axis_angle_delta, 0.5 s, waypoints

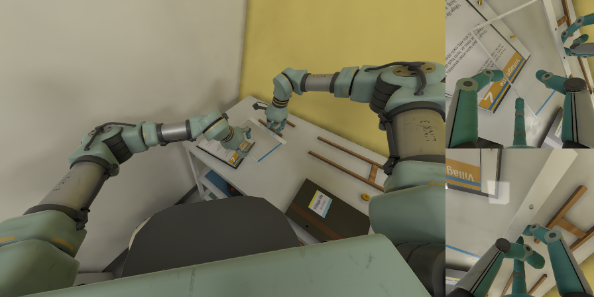R 573 -308 842, 2 -2 -100, 51 -86 2, 20, tips 0 29 102, 12 5 145, -12 5 146. L 499 -153 855, 31 -52 -80, 41 -68 61, 64, tips 0 39 147, 34 -20 146, -35 -20 147. Base. Head -8 51. Camera 104 -14 1339, 62 -9 -78, -14 -99 0

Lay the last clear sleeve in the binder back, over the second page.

right position: -0.3 0.4 0.2; rotation: 0.57 0.59 0.57 0.2; gripper: 2.1; thumb: 0.0 0.0 0.0; index: 0.1 0.6 0.2; middle: 0.0 0.6 0.2
left position: 0.0 -0.1 0.2; rotation: -0.73 -0.68 -0.02 0.6; gripper: 6.1; thumb: 0.0 0.0 0.0; index: 0.0 0.4 0.0; middle: 0.0 0.6 -0.1
base: -2.7 -1.2 13.1
